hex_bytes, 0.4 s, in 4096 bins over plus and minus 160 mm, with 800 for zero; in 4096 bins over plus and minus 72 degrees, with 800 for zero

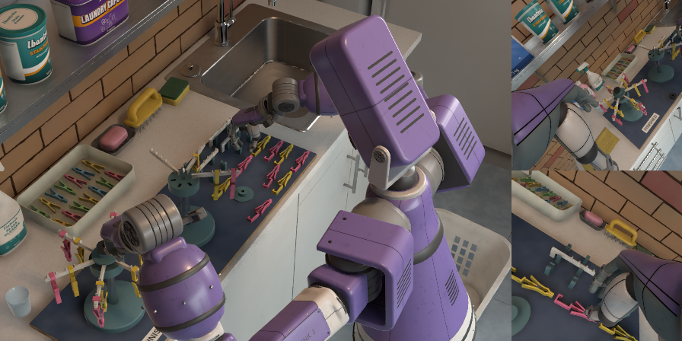R -20 1395 1595, -3 100 -6, -86 0 51, 19, tips 15 30 124, 24 64 125, 7 64 125, -10 40 66. L -197 1028 874, 0 100 0, 62 0 -78, 90, tips 15 6 124, 23 -99 125, 6 -99 125, -10 -40 66. Base. Camera 1477, 1 68 73, 100 -1 0

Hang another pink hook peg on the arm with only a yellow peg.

7B67F68D17FE7B1804CCD8008008008008008008008008008008008008008008008008008000F9800800800800800800800800800800800800800800800
